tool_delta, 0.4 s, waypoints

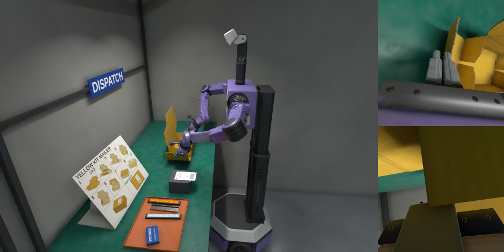R -68 734 1608, -76 64 11, -14 0 -99, 2. L -102 705 1231, -44 78 45, 9 -46 88, 7. Base. Camera 797, -1 38 92, 100 3 0

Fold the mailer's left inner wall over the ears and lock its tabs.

R507499509500501500498 L507529498498499500502 B500500500
